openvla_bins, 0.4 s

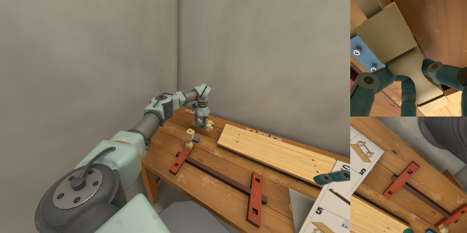R 327 183 185, 0 82 57, -92 -22 32, 142, tips 0 -82 147, 71 41 147, -71 41 147. L 178 62 778, 9 85 52, 54 -48 69, 7, tips 0 23 146, 5 -3 145, -5 -3 145. Base. Head 45 35. Camera 583, 0 -82 -57

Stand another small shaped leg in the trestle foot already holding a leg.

128 128 128 128 128 128 255 128 128 128 128 128 128 128 128 128 128 115 119 128 128 128 40 128 128 128 128 128 128 128 128 128 128 128 128 128 128
